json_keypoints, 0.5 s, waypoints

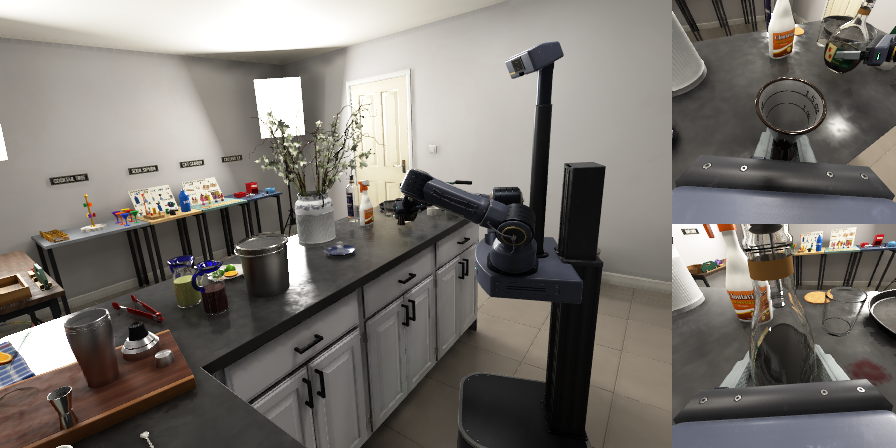R 558 -644 989, 91 -3 -40, -4 -100 -1, 79. L 518 -240 1048, 46 -64 -61, -81 -58 -1, 23. Base. Camera 188 1431 1466, 36 -90 -25, -93 -35 -8
{"right": {"points": [448.5, -639.5, 1037.1, 560.2, -594.2, 989.1, 556.3, -692.8, 988.4]}, "left": {"points": [463.0, -163.3, 1121.6, 500.8, -252.6, 1047.7, 535.8, -227.6, 1047.9]}, "base": [0.0, 0.0, 0.000]}

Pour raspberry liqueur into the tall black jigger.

{"right": {"points": [449.2, -638.9, 1050.3, 560.6, -598.7, 1002.0, 557.1, -687.3, 1001.5]}, "left": {"points": [463.4, -163.8, 1121.4, 510.6, -246.5, 1047.6, 526.9, -234.8, 1047.7]}, "base": [0.1, 0.1, 0.000]}
